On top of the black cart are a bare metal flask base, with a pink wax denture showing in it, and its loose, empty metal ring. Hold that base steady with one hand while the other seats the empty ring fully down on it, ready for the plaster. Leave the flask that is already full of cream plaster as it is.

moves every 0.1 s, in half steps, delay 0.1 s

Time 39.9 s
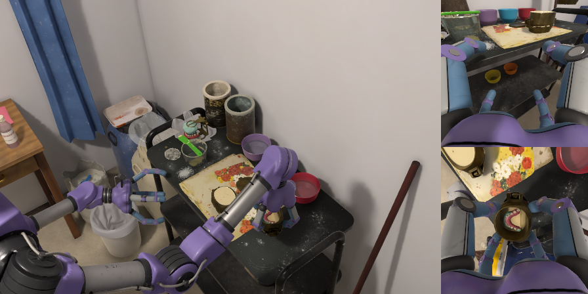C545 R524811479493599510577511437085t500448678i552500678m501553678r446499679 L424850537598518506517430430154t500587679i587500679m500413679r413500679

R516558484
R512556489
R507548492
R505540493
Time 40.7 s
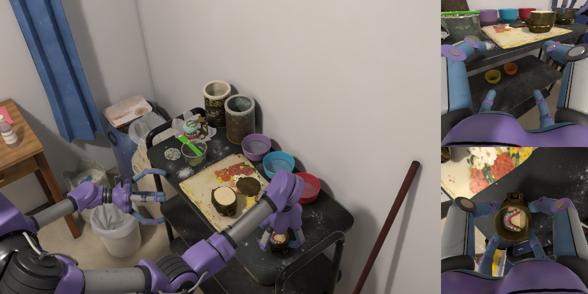C545 R528829476494599510577511437085t500448678i552500678m501552678r446499678 L424850537598518506517430430154t500587679i587500679m500413679r413500679

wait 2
R500506500500502500500t500508498i489499497m499488497r512501497
Rt500499500i499500500m500499500r500500501
Rt500498500i502500500m500502500r498500500
Rt500496500i504500500m500504500r496500500
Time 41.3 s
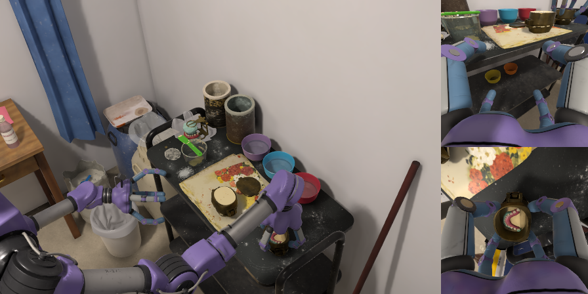C545 R528829476494599510577511437087t500446678i552500678m501553678r445499679 L424850537598518506517430430154t500587679i587500679m500413679r413500679

Rt500491500i510500500m500510500r491501500
Rt500491500i511500501m499511501r491501500
Rt500494500i508500501m499507501r494501500
Rr498501500
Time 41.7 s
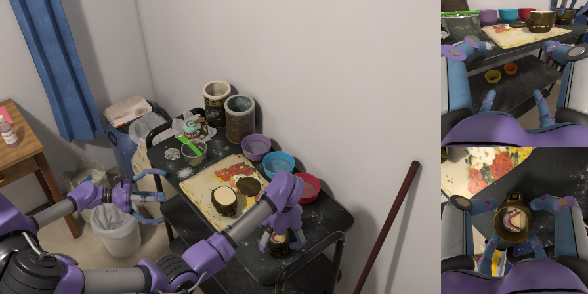C545 R528830476494599510577511437106t500437678i562500679m501563678r437499679 L424850537598518506517430430154t500587679i587500679m500413679r413500679

R500498500
R500492500
R500482500
R497472499
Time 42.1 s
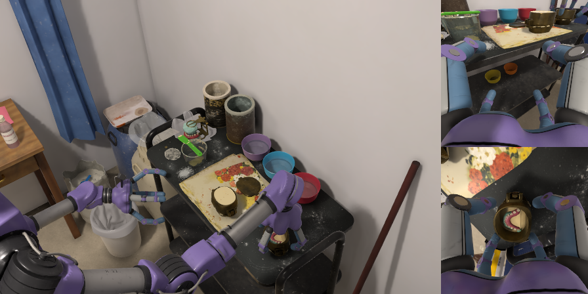C545 R528829476494599510577511437108t500436678i564500679m500564679r436500679 L424850537598518506517430430154t500587679i587500679m500413679r413500679

R494460497501500497500
R489446493503500494500
R480434486503500489500
R472426479503500485500
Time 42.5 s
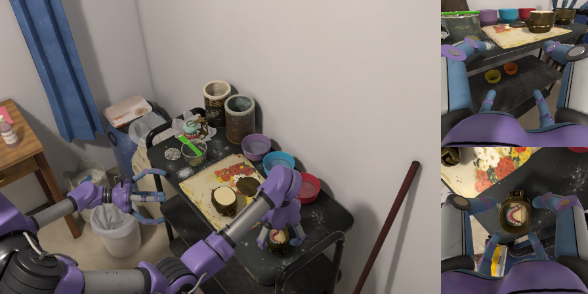C545 R526821475497599511577510437108t500436678i564500679m500564679r436500679 L424850537598518506517430430154t500587679i587500679m500413679r413500679

R465422474504502479500
R460420470505502476500
R460428470506500478500 L500500500
R465438474505500481500
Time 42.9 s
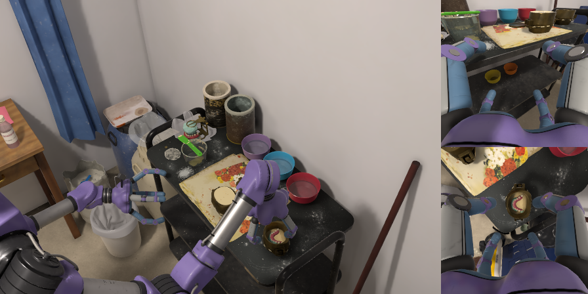C545 R519802469515598516577499436108t500436678i564500679m500564679r436500679 L424850537598517506516430430154t500587679i587500679m500413679r413500679

R473454481504502486500
R483470487502502492500
R491484492500500496500
hold
